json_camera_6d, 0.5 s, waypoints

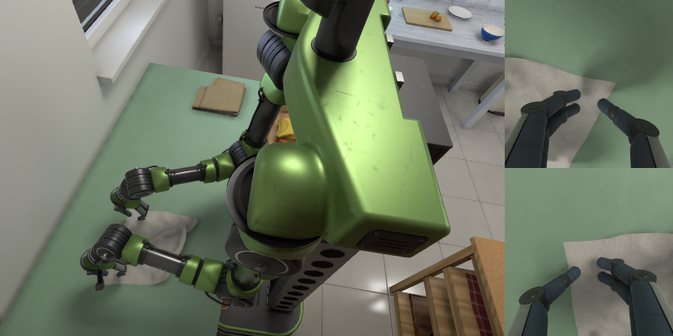R -420 166 1064, -7 57 82, 99 10 1, 23, tips 0 -21 146, 12 20 146, -12 20 146. L -448 330 947, -7 57 82, -98 12 -17, 24, tips 0 21 146, 12 -20 146, -12 -20 147. Base. Camera 1190, 9 -57 -82
{"right": {"position": [-0.420, 0.166, 1.064], "rotation": [0.077, -0.814, 0.576, 0.994, 0.104, 0.014], "gripper": 0.023, "thumb": [0.000, -0.021, 0.146], "index": [0.012, 0.020, 0.146], "middle": [-0.012, 0.020, 0.146]}, "left": {"position": [-0.448, 0.330, 0.947], "rotation": [0.200, 0.814, -0.545, -0.977, 0.123, -0.174], "gripper": 0.024, "thumb": [0.000, 0.021, 0.146], "index": [0.012, -0.020, 0.146], "middle": [-0.012, -0.020, 0.147]}, "base": [0.000, 0.000, 0.000]}

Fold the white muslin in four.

{"right": {"position": [-0.425, 0.177, 1.084], "rotation": [0.304, -0.767, 0.566, 0.949, 0.293, -0.113], "gripper": 0.024, "thumb": [0.000, -0.021, 0.146], "index": [0.012, 0.020, 0.146], "middle": [-0.012, 0.020, 0.146]}, "left": {"position": [-0.451, 0.348, 0.969], "rotation": [0.174, 0.818, -0.548, -0.982, 0.103, -0.159], "gripper": 0.024, "thumb": [0.000, 0.022, 0.145], "index": [0.012, -0.020, 0.147], "middle": [-0.012, -0.020, 0.146]}, "base": [0.000, 0.000, 0.000]}
